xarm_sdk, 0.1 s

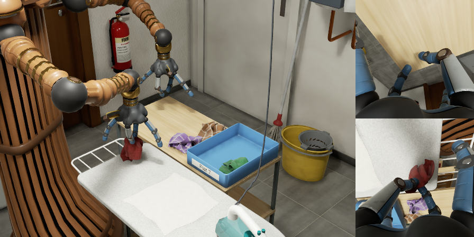R 468 -68 998, -3 -1 -100, -19 98 0, 2, tips 0 2 175, 116 0 177, -1 23 175, -115 0 177. L 417 412 979, 0 0 -100, -15 -99 0, 34, tips 0 27 179, 146 0 157, 0 -27 179, -146 0 158. Base. Camera 1269 -1575 2124, -32 80 -52, 93 36 -2
right.set_servo_cartesian([467.6, -68.0, 997.9, 179.9, -1.9, -169.2])
right.set_gripper_position(10)
right.move_thumb(0.0, 1.6, 175.1)
right.move_index(115.7, 0.0, 176.5)
right.move_middle(-1.5, 23.5, 175.1)
right.move_ring(-115.5, 0.0, 177.0)
left.set_servo_cartesian([416.9, 412.1, 978.9, -179.8, 0.1, -8.8])
left.set_gripper_position(148)
left.move_thumb(0.0, 26.7, 178.7)
left.move_index(146.0, 0.0, 157.5)
left.move_middle(-0.3, -26.8, 179.3)
left.move_ring(-145.7, 0.0, 157.7)
base.move(0.0, 0.0, 0.0)

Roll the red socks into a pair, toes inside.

right.set_servo_cartesian([465.8, -73.7, 1026.4, 180.0, -2.0, -161.2])
right.set_gripper_position(2)
right.move_thumb(0.0, 19.1, 161.8)
right.move_index(115.6, 0.0, 176.5)
right.move_middle(-0.4, -1.2, 159.8)
right.move_ring(-115.2, 0.0, 177.1)
left.set_servo_cartesian([416.8, 411.9, 979.1, -179.8, 0.1, -8.8])
left.set_gripper_position(149)
left.move_index(146.4, 0.0, 157.4)
left.move_middle(-0.3, -26.7, 179.3)
left.move_ring(-146.0, 0.0, 157.4)
base.move(0.0, -0.1, 0.0)
